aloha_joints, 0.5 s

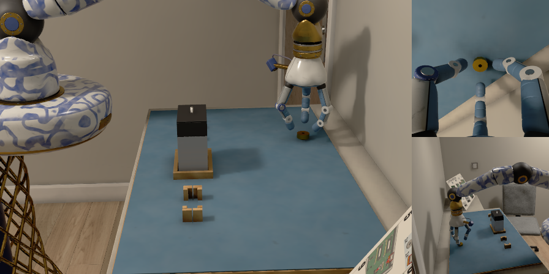R joints -23 64 -30 54 30 68 -36, 671 112 53, 0 2 -100, 84 54 1, 45, tips 0 -31 147, 26 15 147, -26 15 147. Torso joints 570. Camera 777 -1006 471, -26 89 -38, 96 28 -2
[-0.400, 1.120, -0.521, 0.948, 0.523, 1.181, -0.634, 0.32, 0.000, -0.031, 0.147, 0.026, 0.015, 0.147, -0.026, 0.015, 0.147, 0.570]

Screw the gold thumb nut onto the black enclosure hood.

[-0.395, 1.154, -0.505, 0.960, 0.528, 1.134, -0.641, 0.32, 0.000, -0.031, 0.147, 0.026, 0.015, 0.147, -0.027, 0.015, 0.147, 0.570]
